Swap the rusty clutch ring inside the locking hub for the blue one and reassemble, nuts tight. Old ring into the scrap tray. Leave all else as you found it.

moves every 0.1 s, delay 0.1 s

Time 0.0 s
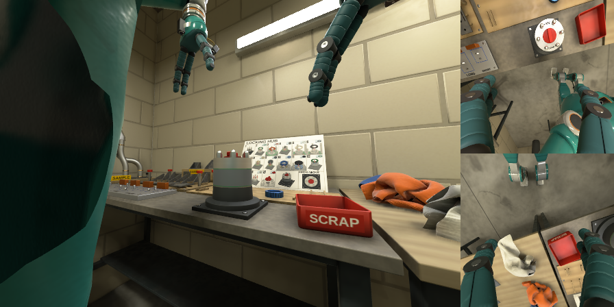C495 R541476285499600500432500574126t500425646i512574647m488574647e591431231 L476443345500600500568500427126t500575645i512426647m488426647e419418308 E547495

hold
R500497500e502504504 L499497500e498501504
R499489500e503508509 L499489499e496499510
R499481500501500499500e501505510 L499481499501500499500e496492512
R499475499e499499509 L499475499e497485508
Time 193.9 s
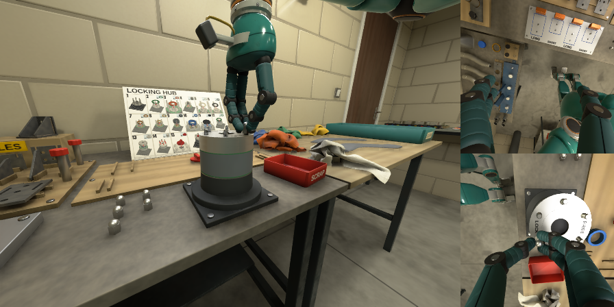C514 R507505319500600500437500578001t500490645i512507647m488508646e581448330 L383439208500600500577500564126t500575645i512426647m488426647e413415148 E460515

R501499502500445499500e501499500
R501498502500445500500
R501498502500445500500
R500498502500445500500
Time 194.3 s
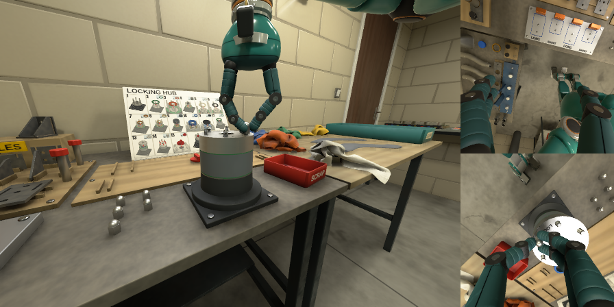C514 R507504319500600500400500506001t500490645i512508647m488508647e581449330 L383439208500600500577500564126t500575645i512426647m488426647e413415148 E460515

R500498502500445500500i500490496m500492497
R500498502500445500500
R499498501500445500500e499499500
R499498501501445500500
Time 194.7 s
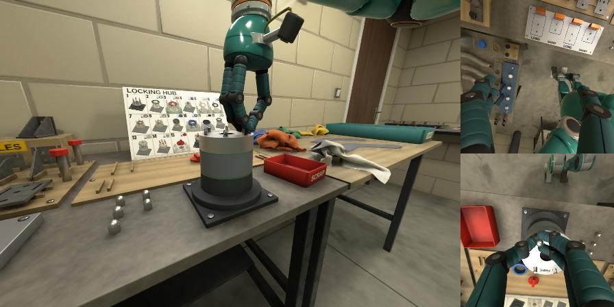C514 R507504320500600500429500430001t500490645i512508647m488508647e581451330 L383439208500600500577500564126t500575645i512426647m488426647e413415148 E460515

R499498501501445500500
R499498501500445500500
R499498500500445500500
R499498500500445500500
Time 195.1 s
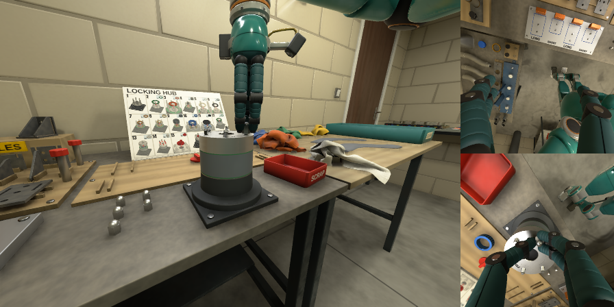C514 R507504320500600500504500400001t500490645i512508647m488508647e580451330 L383439208500600500577500564126t500575645i512426647m488426647e413415148 E460515

R499498500500445499500e498500502
R499500499500445499500
R499500499500446500500
R500500499500445500500
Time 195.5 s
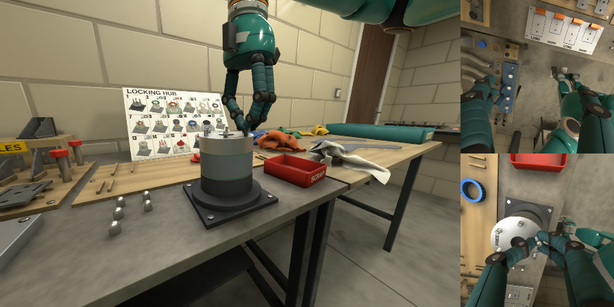C514 R506504320500600500576500435000t500490645i512507647m488508647e579453331 L383440208500600500577500564126t500575645i512426647m488426647e413415148 E460515

R500499499500449500500
R500499499500468500500
hold
R500500500500498500500
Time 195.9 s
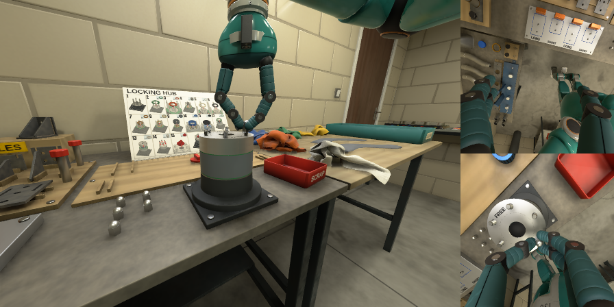C514 R506504319500600500599500489000t500490645i512507647m488508647e579454332 L383440208500600500577500564126t500575645i512426647m488426647e413415148 E460515

hold
hold
R500497500
R499494500500501500500t500507497i500492496
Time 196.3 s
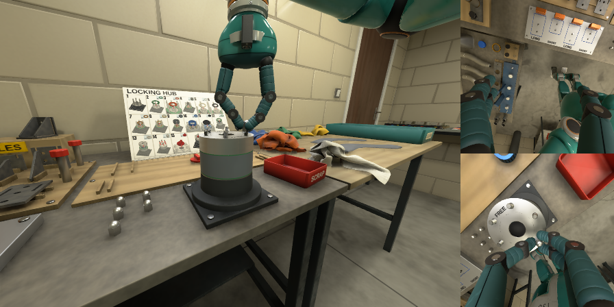C514 R506504319500600500599500490000t500490645i512507647m488508647e579454332 L383440208500600500577500564126t500575645i512426647m488426647e413415148 E460515

R493488498500506500500i500492497m500493497
R486485495500513500500i500493497e483494505
R476489492500527500500m500494497
R467495489500540500500t500506498
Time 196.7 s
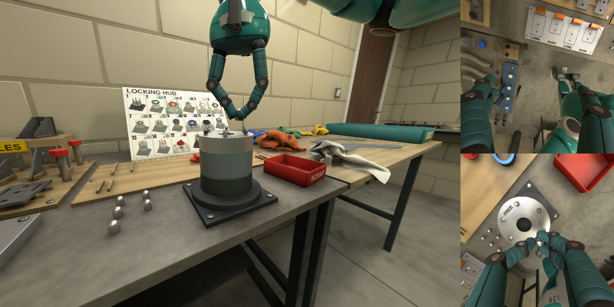C514 R501498318500600500597500475000t500490645i512507647m488508647e575452333 L383439208500600500577500564126t500575645i512426647m488426647e413415148 E460515

R461498488500546500500
R460501488500548500500
R463505487500548501500m500495498e460497502
R467510487500547501500i500494497e466497500
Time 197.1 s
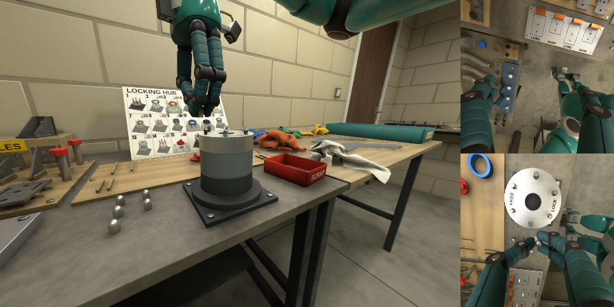C514 R485498313501600500558499419001t500489645i512507647m488507646e556453337 L383439208500600500577500564126t500575645i512426647m488426647e413415148 E460515

R474519490500547501500
R480528491500548500500
R485533491500548500500
R488536491500547501500
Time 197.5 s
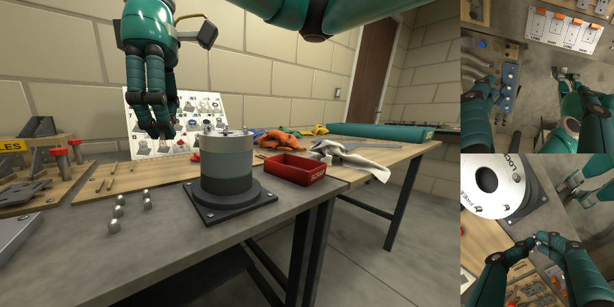C514 R474507308501600500490500400001t500489645i512507647m488507646e543454337 L383439208500600500577500564126t500575645i512426647m488426647e413415148 E460515

R489537492500547501500e488513500
R489536493500546500500
R491535494500540500500
R493535495500531501500
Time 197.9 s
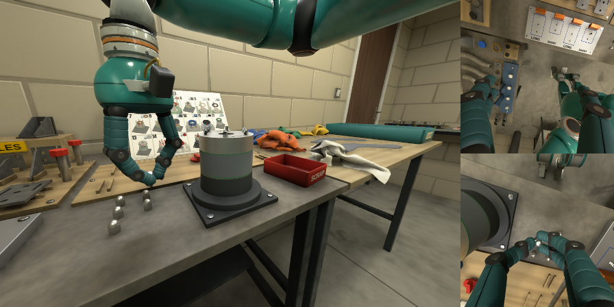C514 R469524305501600500429500429001t500489645i512507647m488507646e536460337 L383439208500600500577500564126t500575645i512426647m488426647e413415148 E460515

R496528497500520501500
R499521499500511500500
R500515500500505500500
R500510500
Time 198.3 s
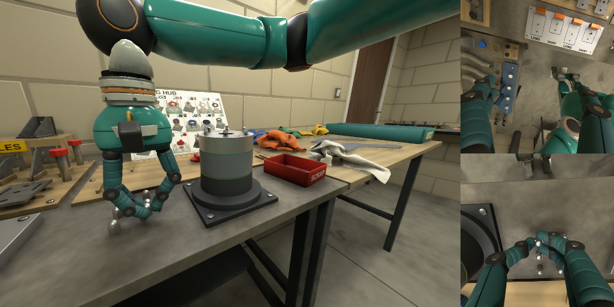C514 R468536304500600500413500451001t500489645i512507647m488507646e533468337 L383439208500600500577500564126t500575645i512426647m488426647e413415148 E460515

R500507500
R500505500
hold
hold
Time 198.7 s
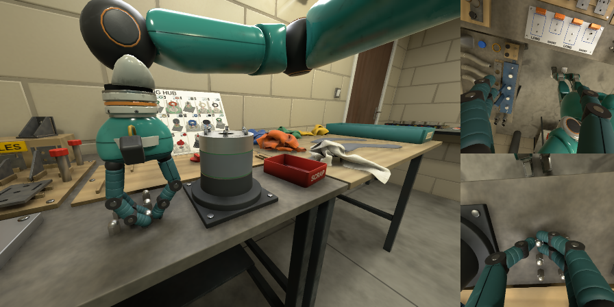C514 R468538304500600500413500451001t500489645i512507646m488507646e533470337 L383439208500600500577500564126t500575645i512426647m488426647e413415148 E460515

Rt500505498i500496499m500496499
Rt500502499i500499499m500499499
Rt500499500i500501500m500501500
Rt500498500i500502500m500502500
Rt500497500i500503500m500503500
Rt500495500i500505500m500505500
Rt500493500i500509500m500508500
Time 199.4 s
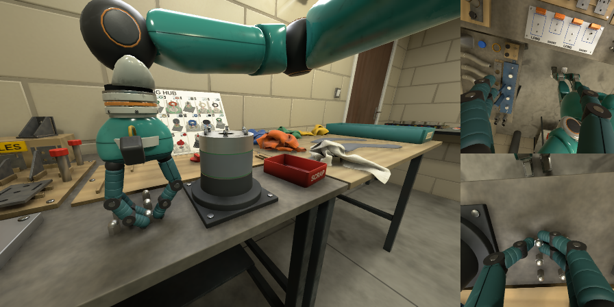C514 R468538304500600500413500451005t500487645i512509647m488510646e533470337 L383439208500600500577500564126t500575645i512426647m488426647e413415148 E460515

Rt500493500i500509500m500508500
Rt500494500i500505500m500504500
Rt500495500
R500498500t500491500i500506500m500505500
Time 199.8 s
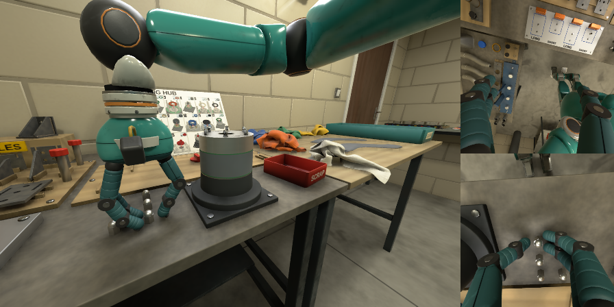C514 R468538304500600500413500451020t500480645i512517646m488517646e533470337 L383439208500600500577500564126t500575645i512426647m488426647e413415148 E460515

R501485501500498500500t500486500i500516500m500513500
R503469502500493500500t500481500i500522500m500521500
R507460505500477500500t500478500i500526500m500526500e511475501
R512457508500462500500t500475500i500527500m500528500
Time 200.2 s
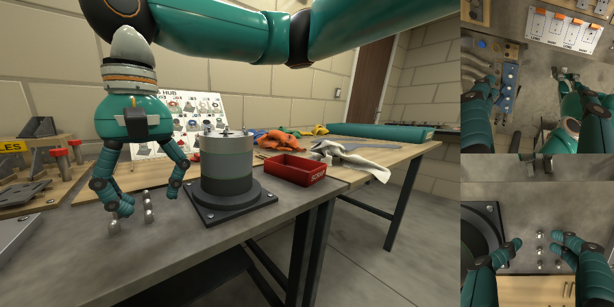C514 R469529304500600500418500443051t500464645i512533647m488531647e535466337 L383439208500600500577500564126t500575645i512426647m488426647e413415148 E460515

R514455510500456500500t500474500i500527500m500529500
R514455510500455499500t500479500i500523500m500524500
R514455510500455499500
R515457511500456500500t500494499
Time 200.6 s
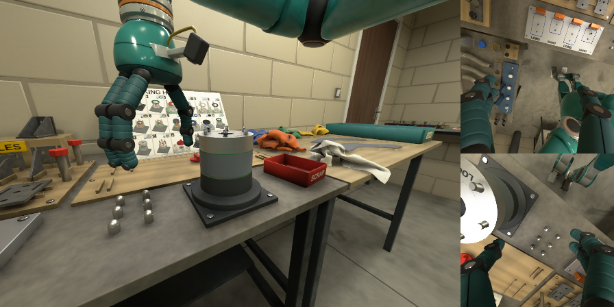C514 R474509309500600500470500405112t500435646i512564647m488564647e542456337 L383439208500600500577500564126t500575645i512426647m488426647e413415148 E460515

R523468516500460500500t500498500e527487498
R532481522501466499500e538491498
R536492526501472499500
R536499526500476499500
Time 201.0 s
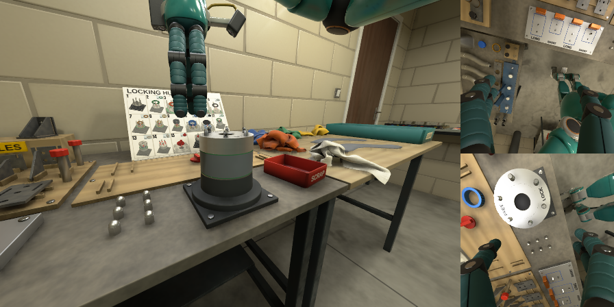C514 R486497316500600500526500403119t500431646i512568647m488567647e555451336 L383439208500600500577500564126t500575645i512426647m488426647e413415148 E460515

R530501520500482500500
R521503514500488500500
R510503507500493499500
R502501502
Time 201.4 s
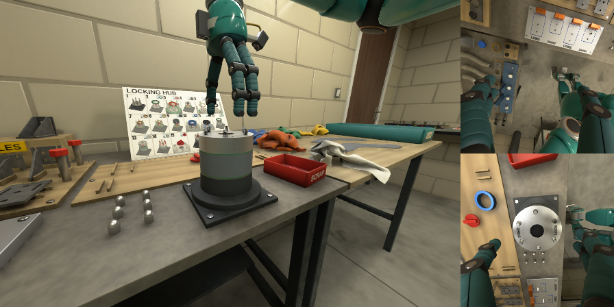C514 R498498324500600500548500412119t500431646i512568647m488567647e570451334 L383439208500600500577500564126t500575645i512426647m488426647e413415148 E460515

hold
R500500500
R500501500
R500510500
R499519500
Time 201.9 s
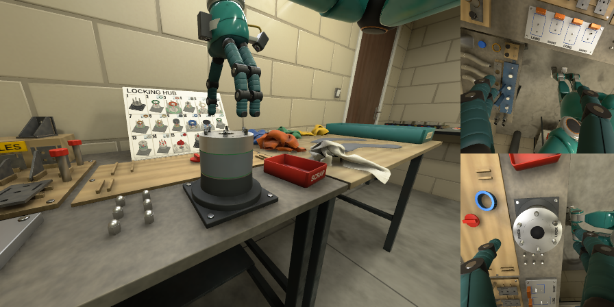C514 R498498325500600500549500413119t500431646i512568647m488567647e570452334 L383439208500600500577500564126t500575645i512426647m488426647e413415148 E460515

R498522501
R499521501
R499518500
R500515500t500505500i500497500m500497500
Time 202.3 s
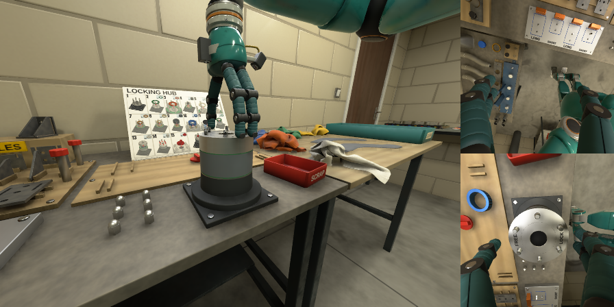C514 R497507325500600500549500413119t500431646i512568647m488567647e571455334 L383439208500600500577500564126t500575645i512426647m488426647e413415148 E460515

R500508500t500506500i500496500m500496500
hold
R500500500i500497500m500497500
Rt500501500i500497500m500497500
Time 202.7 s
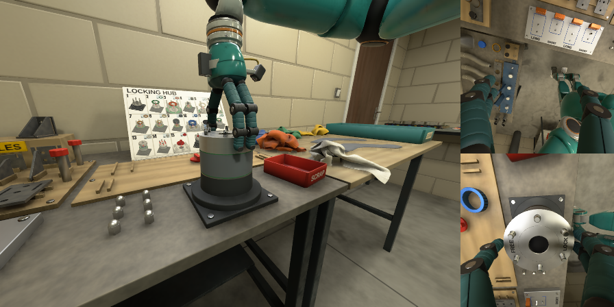C514 R497511325500600500549500413108t500437646i512563647m488563647e571457335 L383439208500600500577500564126t500575645i512426647m488426647e413415148 E460515

Rt500501500i500497500m500497500
Rt500502500i500497500m500497500
Rt500503500i500497500m500497500
Rt500503500i500497500m500497500
Rt500503500i500501500m500501500
hold
Rt500498500i500501500m500501500
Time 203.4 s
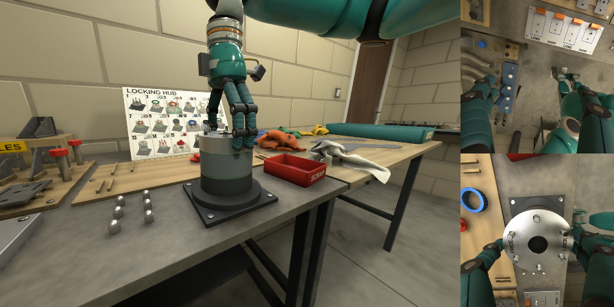C514 R497511325500600500549500413102t500441646i512560647m488560647e571457335 L383439208500600500577500564126t500575645i512426647m488426647e413415148 E460515

Rt500509501i500491501m500491501
Rt500521501i500482501m500482501
R500498500t500530499i500476501m500476501
R500490500e501494499
R499479501t500529498i500477500m500477500e500488498
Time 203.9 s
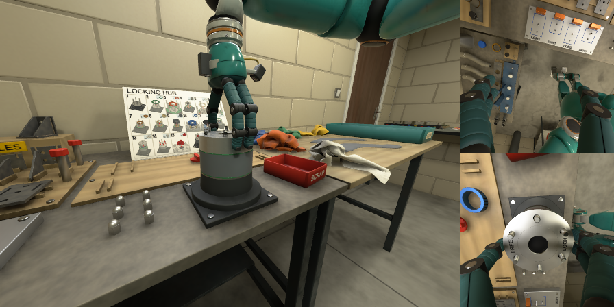C514 R497511325500600500549500413097t500443646i512558647m488558647e571457335 L383439208500600500577500564126t500575645i512426647m488426647e413415148 E460515

R496468503
R491463509
R479472521i500475500m500475500
R468487531
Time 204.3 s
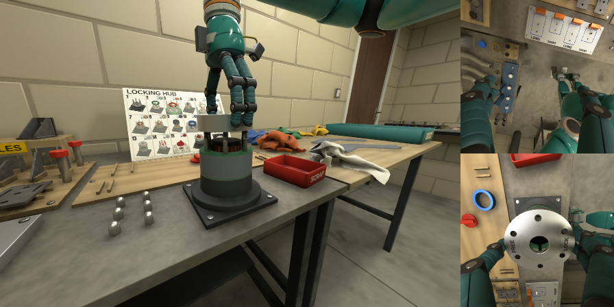C514 R496499326500600500549500413097t500445646i512559647m488559647e568452334 L383440208500600500577500564126t500575645i512426647m488426647e413415148 E460515

R464499534
R465503533
R471516528
R477531523e479514503
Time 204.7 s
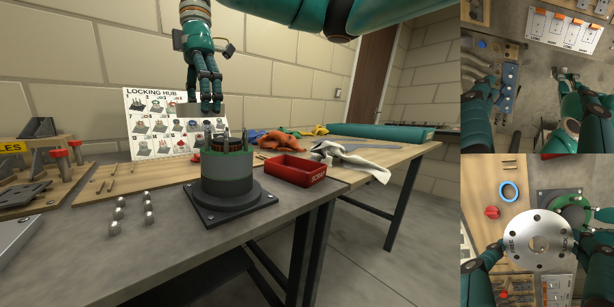C515 R482497340501600499549499413096t500444646i512558647m488558647e554455337 L383440208500600500577500564126t500575645i512426647m488426647e413415148 E460515

R481541519e485516502
R483543516e486520502
R485542514e487520501
R487544512500500501500e486521501
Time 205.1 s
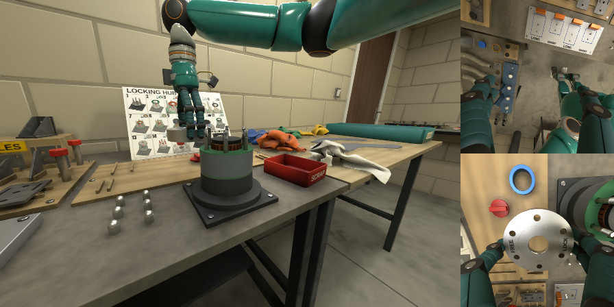C515 R473513350500600500549500413096t500444646i512558647m488558647e545461338 L383439208500600500577500564126t500575645i512426647m488426647e413415148 E460515

R490534509e490516500
R495528505e496513499
R498522502e497510500
R500517500
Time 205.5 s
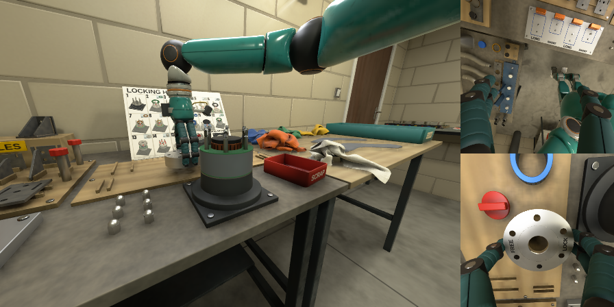C515 R468530354500600500549500413096t500444646i512558647m488558647e541469338 L383439208500600500577500564126t500575645i512426647m488426647e413415148 E460515

R500510499
hold
hold
hold
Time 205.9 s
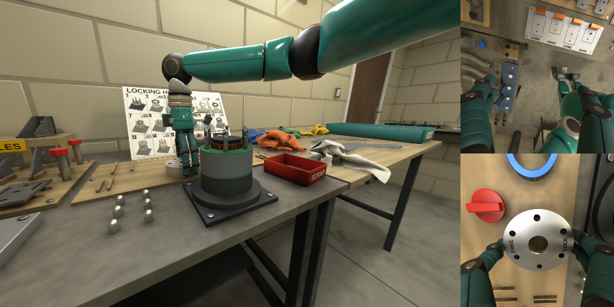C514 R468534354500600500549500413096t500444646i512558647m488558647e541471338 L383439208500600500577500564126t500575645i512426647m488426647e413415148 E460515

R500500500t500514500i500488501m500488501
Rt500499500i500500501m500500501
Rt500499500i500502500m500502500
Rt500498500i500503500m500503500
Rt500497500i500503500m500503500
Rt500491500i500507500m500507500
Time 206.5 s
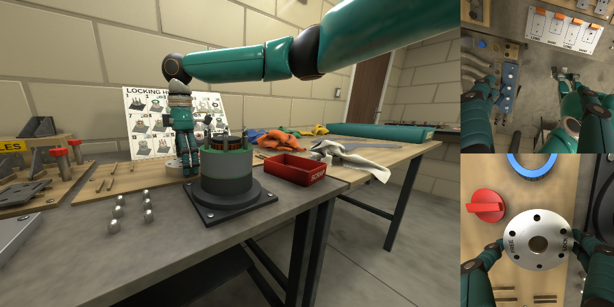C514 R468534354500600500549500413102t500441646i512561647m488560647e541472338 L383439208500600500577500564126t500575645i512426647m488426647e413415148 E460515

Ri500505500m500505500
Rt500495500i500502500
hold
hold
R501492499
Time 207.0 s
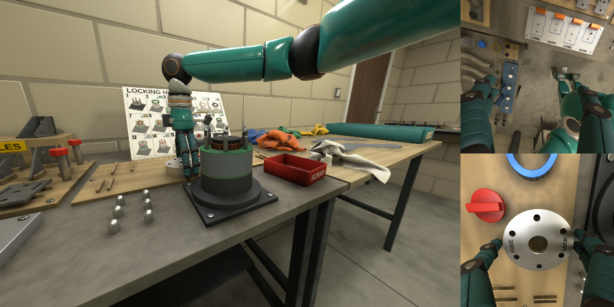C514 R468534354500600500549500413115t500433646i512565647m488566647e541472338 L383439208500600500577500564126t500575645i512426647m488426647e413415148 E460515

R502477499
R504463496500503500500t500509500i500492500m500492500
R508457491500507500500t500512500i500489500m500489500
R512456488500509499500i500489500m500489500
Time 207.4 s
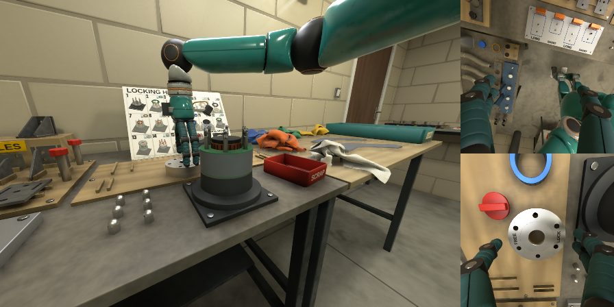C514 R469525353500600500548500412112t500435646i512564647m488564647e542468338 L383439208500600500577500564126t500575645i512426647m488426647e413415148 E460515

R514456486500510499500t500507500i500489500m500489500e511477499
R515458484499510500500t500504500i500489500m500489500e514476498
R517460482499510500500t500504500i500489500m500489500
R522469478500509500500t500506500i500496500m500496500
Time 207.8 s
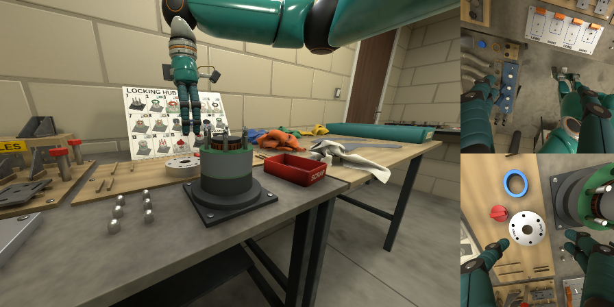C514 R475506347500600500534500406087t500446646i512550647m488550647e548458338 L383439208500600500577500564126t500575645i512426647m488426647e413415148 E460515

R528485471500506499500t500508500i500495500m500495500
R531495467500504500500t500509500
R532500467499504500500t500503500i500494500m500494500
R528501471499504500500t500499500i500499500m500498500
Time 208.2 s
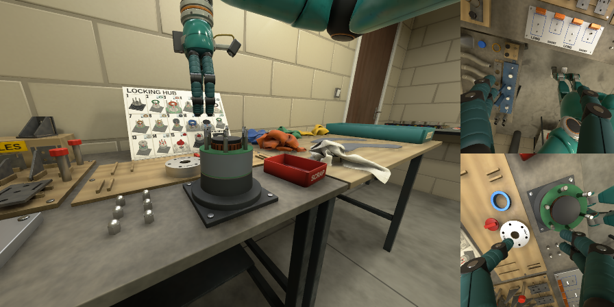C514 R486498335500600501524501403072t500454646i512543647m488544647e559453336 L383439208500600500577500564126t500575645i512426647m488426647e413415148 E460515

R521503477t500502500
R513503486499501499500t500507499i500495499m500494499e511494496
Rt500517497i500487498m500487498e505495498
R501500499t500501500i500501500m500501500
